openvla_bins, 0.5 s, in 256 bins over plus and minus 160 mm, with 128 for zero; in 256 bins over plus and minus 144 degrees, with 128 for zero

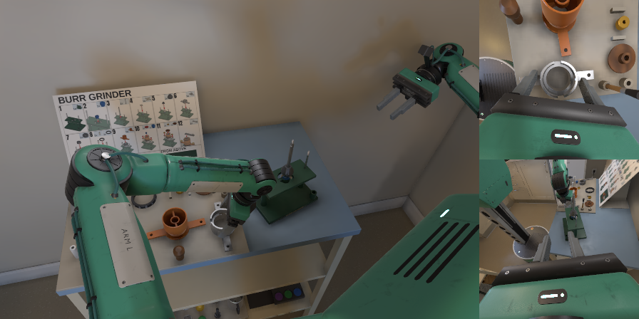R 401 -134 903, -77 64 0, -52 -63 58, 36. L -46 171 951, -45 62 65, 2 -72 70, 87. Base. Camera 841, 3 -70 -71

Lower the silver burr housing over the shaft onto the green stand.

128 128 128 128 128 128 83 128 128 128 128 128 128 142 128 128 128
